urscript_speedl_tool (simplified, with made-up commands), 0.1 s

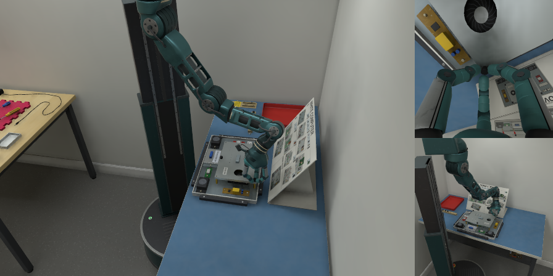R 152 973 959, 1 100 -1, 96 -1 28, 11, tips 0 -15 153, 14 8 152, -9 5 149. Base. Camera 1043, -3 62 79, 100 5 0

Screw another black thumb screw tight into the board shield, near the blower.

speedl(in_tool([-0.004, 0.003, -0.003, -0.03, -0.02, -2.09]), a=5)
rq_move(232)
set_thumb([0.000, -0.022, 0.000])
set_index([0.009, 0.008, 0.000])
set_middle([-0.017, 0.008, 0.002])
set_base([0.000, 0.000, 0.00])
